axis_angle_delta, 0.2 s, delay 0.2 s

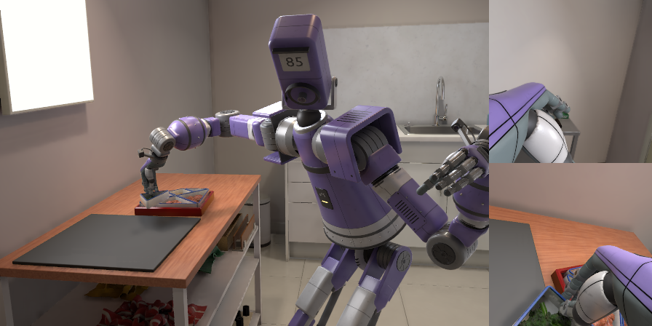R 380 -561 107, 0 5 -100, 5 -100 -5, 0, tips 17 40 124, 21 55 126, 5 52 125, -12 49 121. L 235 517 323, 78 -32 -54, -57 -71 -41, 96, tips 15 12 123, 21 -106 124, 4 -106 125, -13 -107 122. Base. Camera 991 1087 550, -52 -83 -20, -85 53 -3

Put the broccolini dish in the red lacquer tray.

right position: -5.6 -8.6 0.0; rotation: -0.07 0.00 -1.00 10.4; thumb: 0.1 3.2 -1.7; index: -0.2 -2.2 -1.1; middle: -0.1 -0.9 -0.5; ring: 0.0 -0.2 -0.1
left position: 0.0 0.0 0.0
base: 0.0 0.0 0.0
